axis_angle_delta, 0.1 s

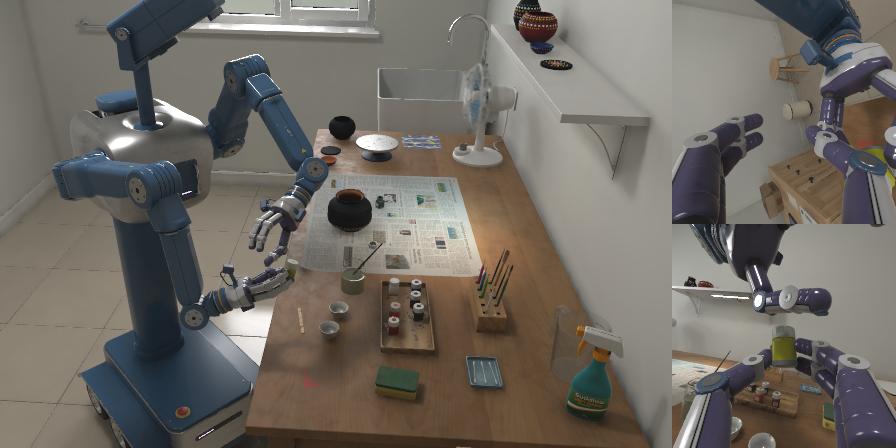R 635 39 209, 49 79 37, 79 -58 18, 19, tips 0 -18 144, 12 18 146, -12 18 146. L 626 -14 289, 27 -84 -48, -6 48 -88, 46, tips 0 32 146, 12 -31 146, -12 -31 147. Camera 1598 -669 1028, -65 58 -50, 66 75 1

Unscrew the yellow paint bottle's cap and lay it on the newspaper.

right position: 0.0 0.0 0.0; gripper: 0.5; thumb: 0.0 2.5 -1.2; index: 0.0 -2.4 -1.1; middle: 0.0 -2.3 -1.0
left position: -0.5 0.0 -0.5; rotation: 0.38 -0.63 -0.67 25.3; gripper: 4.6; thumb: 0.0 0.1 0.0; index: 0.0 0.1 0.0; middle: 0.0 0.0 0.0
